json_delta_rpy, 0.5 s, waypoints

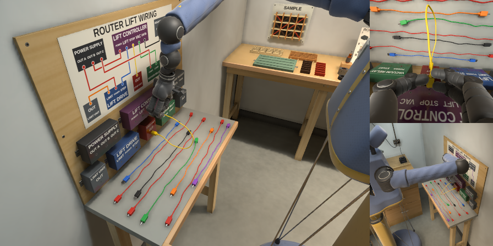R 780 -51 216, 24 -1 -97, 5 100 0, 5, tips 0 -17 160, 15 8 162, -15 13 162. Base. Camera 335 681 768, 33 -74 -58, -91 -40 0

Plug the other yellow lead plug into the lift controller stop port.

{"arm": {"position": {"x": 18.0, "y": 0.4, "z": 0.4}, "rotation": {"roll": -0.2, "pitch": -0.6, "yaw": 0.5}, "grip": 0.00, "thumb": {"thumb_x": 0.0, "thumb_y": 22.1, "thumb_z": -15.1}, "index": {"index_x": 0.0, "index_y": -19.0, "index_z": -12.1}, "middle": {"middle_x": 0.0, "middle_y": -18.9, "middle_z": -11.2}}}
